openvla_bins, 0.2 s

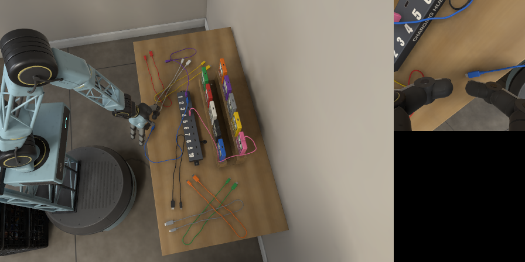R -222 -50 1442, 32 20 93, -59 80 3, 16, tips 0 -21 158, 30 124 158, 0 19 160, -30 125 157. Base. Camera 1420, 0 -35 -94

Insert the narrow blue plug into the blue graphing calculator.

124 136 127 137 118 186 28 128 128 128 128 128 128 128 128 128 128 128 128 128 128 128
